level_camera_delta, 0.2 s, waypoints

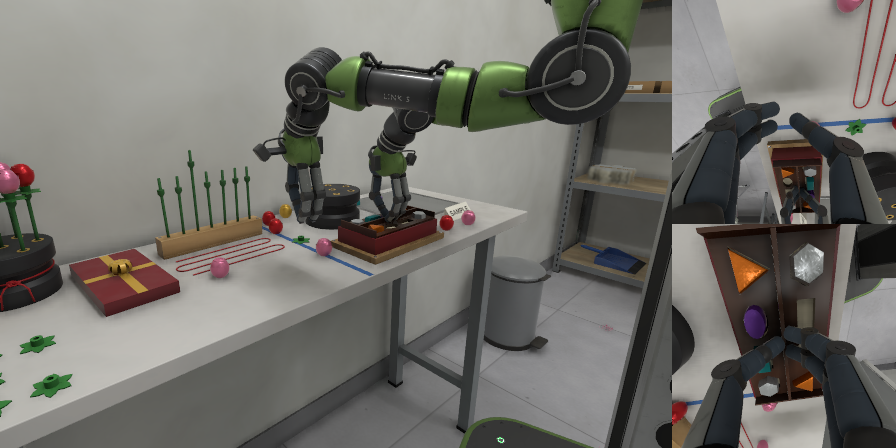R 116 267 891, 5 100 -7, 67 -9 -74, 0, tips 0 -8 145, 12 8 146, -12 8 147. L -60 212 722, 2 100 -3, -50 4 87, 11, tips 0 15 145, 12 -13 146, -12 -14 147. Base. Camera 334, 0 31 95, 100 1 0

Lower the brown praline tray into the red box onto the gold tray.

R501508500t500513494i500489495m500487494 L500500500500500500501t500500500i500500500m500500500 B500500500
